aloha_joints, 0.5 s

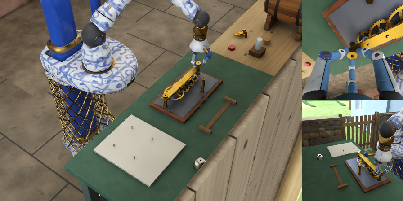R joints -75 48 -55 98 45 60 152, 447 294 909, 0 0 -100, -85 -52 0, 20, tips 0 -18 146, 14 9 145, -17 8 146. Torso joints 532. Base. Camera 1177 -970 2094, -45 55 -70, 79 61 -4
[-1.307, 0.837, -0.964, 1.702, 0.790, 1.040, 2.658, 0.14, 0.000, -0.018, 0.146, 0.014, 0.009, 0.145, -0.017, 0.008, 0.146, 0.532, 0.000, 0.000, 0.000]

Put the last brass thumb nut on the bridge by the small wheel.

[-1.261, 0.783, -0.875, 1.702, 0.698, 1.001, 2.184, 0.19, 0.000, -0.023, 0.146, 0.018, 0.011, 0.146, -0.020, 0.010, 0.146, 0.531, 0.000, 0.000, 0.000]
